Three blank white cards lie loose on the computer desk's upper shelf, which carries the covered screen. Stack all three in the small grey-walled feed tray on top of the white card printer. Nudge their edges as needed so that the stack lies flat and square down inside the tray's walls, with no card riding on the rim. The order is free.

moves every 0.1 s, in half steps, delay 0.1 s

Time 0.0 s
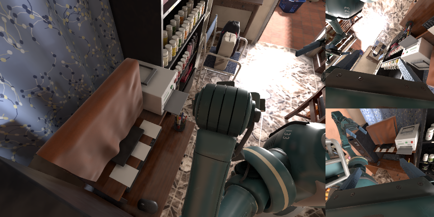C555 R625584357411538476483522596110e707628387 L544582314541570558409531527110e513598233

hold
R500494500 L500494500
R500480500e500480500 L500480500e500480500
R500466500e500466500 L500466500e498466499
R500462500e503462499 L500462500e498462499
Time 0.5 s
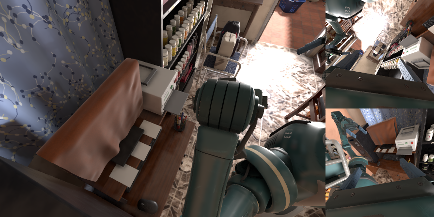C555 R625579357411538476483522596110e706624387 L544577314541570558409531527110e513594233

R500470500e503470499 L500470500e498470499
R500484500 L500484500
hold
hold
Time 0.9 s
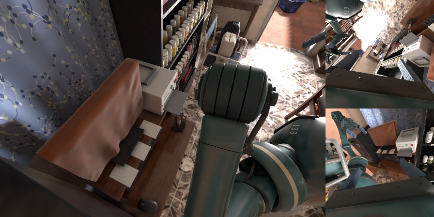C555 R625576357411538476483522596110e707620387 L544573314541570558409531527110e513590232

hold
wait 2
L502502501499502497500
L508510501495508491500
L514518502489514485500
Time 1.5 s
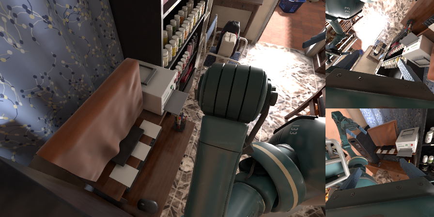C555 R625575357411538476483522596110e707620387 L545573314543570557410532528110e512590233

L521524502485518479500
L526528500479524472500e482510519
L532528496476528464500e478514523
L534526490474534457500e471524529
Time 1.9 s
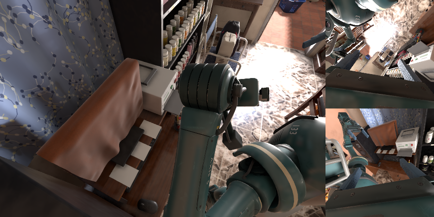C555 R625575357411538476483522596110e707620387 L550579314563567540422552535110e508593238

L534520486471538449500e469530533
L529510482467540442500e468536537
L523500479464542434500e469540539
L511488478463544427500e469550539
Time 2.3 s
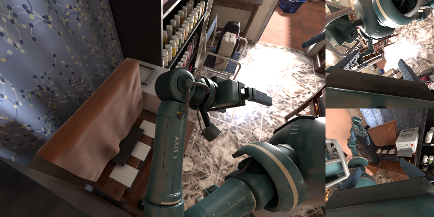C555 R625575357411538476483522596110e707620387 L557582311592539504462585536110e501601246

L494478483462544422500e471558540
L473470491461542415500e475564540
L451470504459540410500
L428476518458536406500
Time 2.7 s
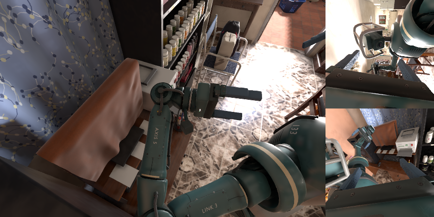C555 R625576357411538476483522596110e707620387 L554577308592475469529595510110e495615254

L407490534457532403500
L392510549456530400500
L380538562455526398500
L378568572452522399500e511580509
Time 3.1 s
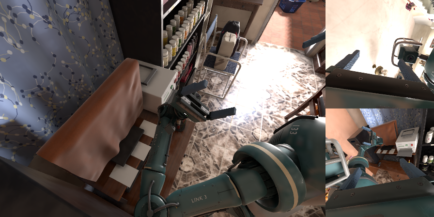C555 R625575357411538476483522596110e707620387 L532577317539412472583547471110e495633259

L386598575453518403500e517574505
L400628572452514405500e523574501
L419652567450512409500e527572496
L441668556453512414500e532568491
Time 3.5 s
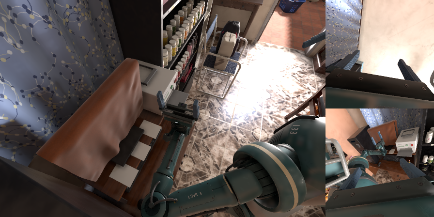C555 R625575357411538476483522596110e707620387 L508601333466406506584467457110e500649259

L463674543455510419500e532560489
L485672531456508426500e533552487
L505664519460506434500e532548485
L519650507463506442500e532540485
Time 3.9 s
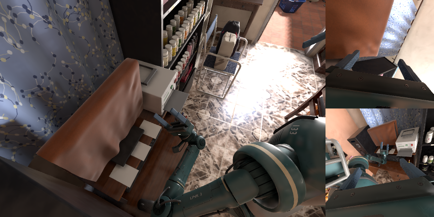C555 R625575357411538476483522596110e707620387 L502639341423448536545415473110e507661257

L527632498466506450500e528532483
L531610493472504458500e525526486
L531586493477504467500e521520491
L526562493484502474500e516516493
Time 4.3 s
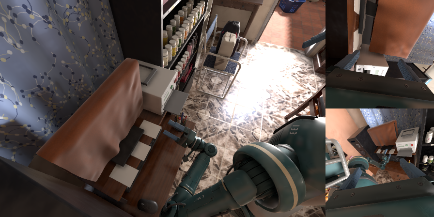C555 R625575357411538476483522596110e707620387 L508666341413488547510401494110e513667254

L517540494492502484500
L508518497494502493500
hold
L498500499500500500500
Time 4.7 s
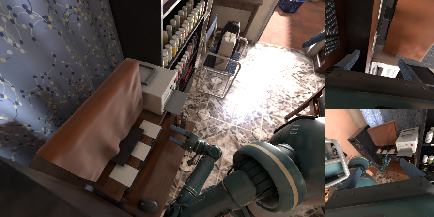C555 R625575357411538476483522596110e707620387 L511673340413500549500400500110e514668253

hold
hold
Le514510493
L501498503e534524479
L502500501e551534469
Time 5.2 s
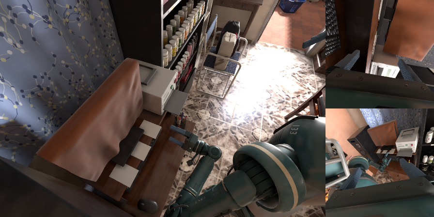C555 R624576357411538476483522596110e707620387 L511673340413500549500400500110e517671251

Le560536464
Le565534466
L502500501e572532471
L502500501e578532473
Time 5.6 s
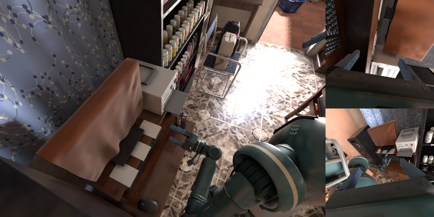C555 R624575357411538476483522596110e707620387 L511673340413500549500400500110e532678243

Le583530477
Le585528481
Le572520488
hold
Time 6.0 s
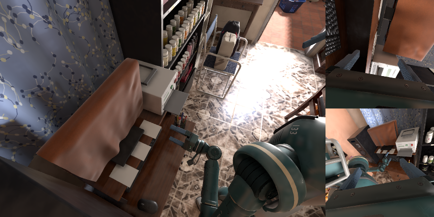C555 R625575357411538476483522596110e707620387 L511673340413500549500400500110e549684239

hold
hold
hold
hold
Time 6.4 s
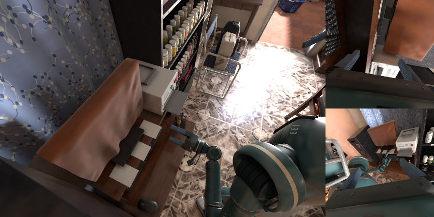C555 R625575357411538476483522596110e707620387 L511673340413500549500400500110e550684239

L490504503500502500460
L481510505500502500460
L477512504501502498460
L479510504501504498460
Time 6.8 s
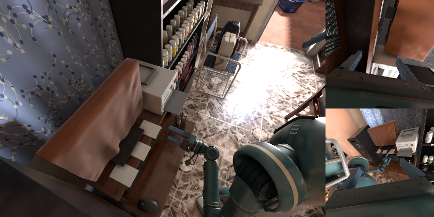C555 R624575357411538476483522596110e707620387 L508675341413500550500400500088e548683239

L479510504500504500460
L479512504500504500460
L478512506500504500460
L478510506500504500463
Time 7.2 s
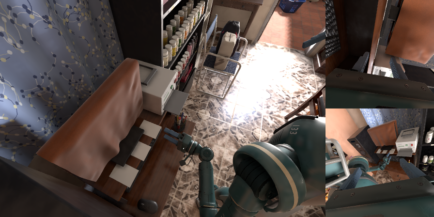C555 R625575357411538476483522596110e707620387 L503677342415500553500400500052e544682238

L481510505
L481510503500502500500
L488506502
L497502501
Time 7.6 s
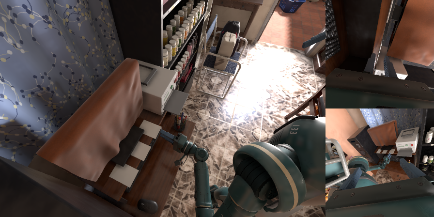C555 R624575357411538476483522596110e707620387 L499679343416500554500400500024e542680238

L500500500
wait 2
L497500503
L491500505
L490500504
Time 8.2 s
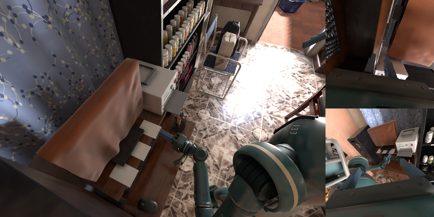C555 R625575357411538476483522596110e707620387 L498679344416500554500400500024e541681238

L490500504
L490500504
L490500504
L490500504
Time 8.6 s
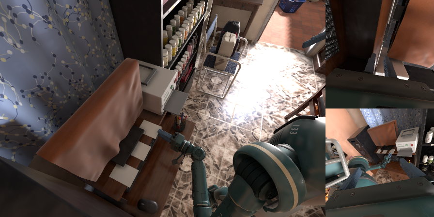C555 R625575357411538476483522596110e707620387 L496679344416500554500400500024e540681239

L490500504
L490500504
L490500504
L490500504
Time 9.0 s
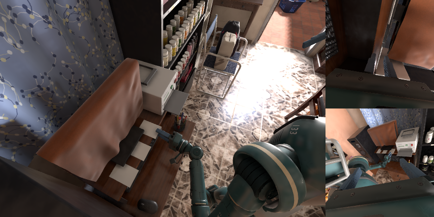C555 R625575357411538476483522596110e707620387 L494679345416500554500400500024e539681240

L491500505500500500491
L500500500
hold
hold
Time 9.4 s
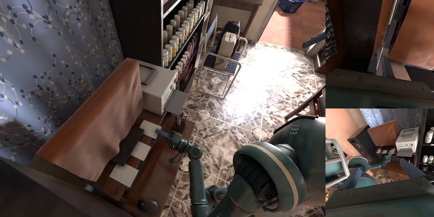C555 R624575357411538476483522596110e707620387 L493679346416500554500400500015e539681240

hold
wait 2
L500500500500500500485
hold
hold
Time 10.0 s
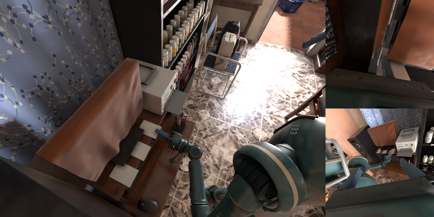C555 R625575357411538476483522596110e707620387 L493679346416500554500400500004e539681240

hold
hold
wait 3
L521498491
L540498482500502500500
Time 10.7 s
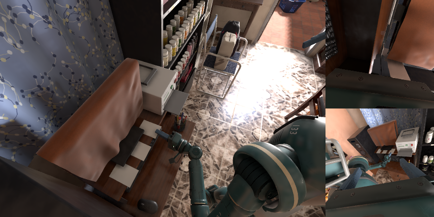C555 R624575357411538476483522596110e707620387 L494679345416500554500400499000e540681240

L553498476
L555494475500506500500
L542490482500516500500
L525486491499528502500
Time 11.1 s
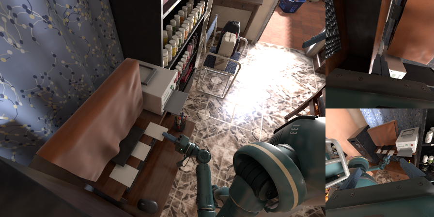C555 R625575357411538476483522596110e707620387 L505678340418500558499400500000e543677232

L512482498500534500500
L506480502500538500500
L503480503500538500500
L503478503500538500500
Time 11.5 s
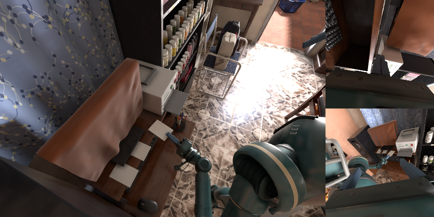C555 R625575357411538476483522596110e707620387 L508674340436500577500400500000e532661223

L500476504500536500500
L500476504500536500500e496450473
L499474504500536500500e532484470
L497470501500534500500e569530474
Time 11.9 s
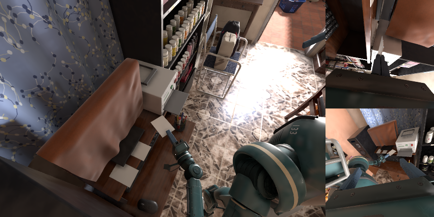C555 R624575357411538476483522596110e707620387 L508669341461500592500400500000e531650217

L494472500498530499500e599580495
L494472500498528499500e590592517
L499462502500530500500e543562526
L492454499498532499500e488524523
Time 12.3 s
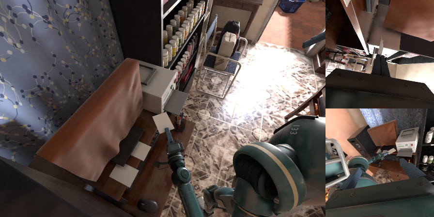C555 R625575357411538476483522596110e707620387 L507662341482501598500400501000e547665219

L484438498498536499500e451500519
L481428499497538501500e432486524
L480426501496538500500
L480428507496536500500
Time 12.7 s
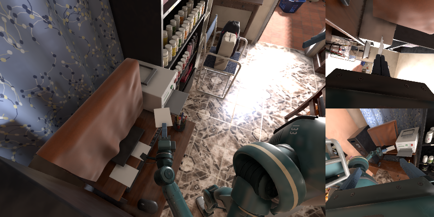C555 R625575357411538476483522596110e707620387 L503648340509503600501400503000e533663224

L482432519497536501500
L485446548498532499500
L489462580498526499500
L494478590497518501500e416444570
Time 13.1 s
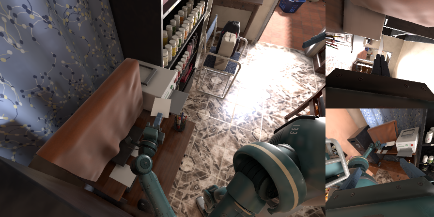C555 R625575357411538476483522596110e707620387 L499635348534505594502400505000e513655237

L496490585499512502500e432442561
L495496565499508502500e455458549
L495498543500504500500e474480537
L499500523e489496522
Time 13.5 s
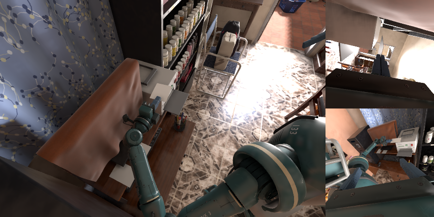C555 R625575357411538476483522596110e707620387 L498632364543507590503400506000e502646248

L501502509500500500500
hold
hold
L499516502
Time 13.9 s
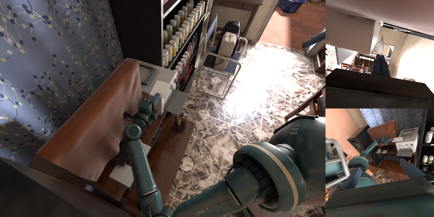C555 R625575357411538476483522596110e707620387 L498632366544507590503400506000e502646249

L497528503498498499500
L496532505
L499526504500500500524
L499516502e505516504
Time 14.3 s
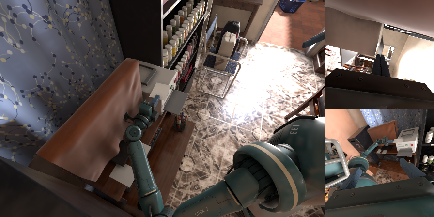C555 R625575357411538476483522596110e707620387 L498637367543507590503400507000e503648249

hold
hold
hold
hold
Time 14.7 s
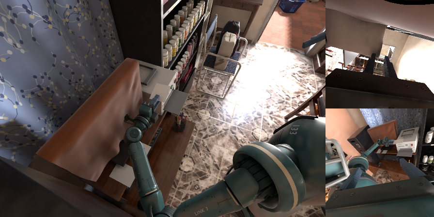C555 R625575357411538476483522596110e707620387 L498639367543507590503400506024e503650250

hold
Le508522507
Le516544519
Le520554525
Le520554530
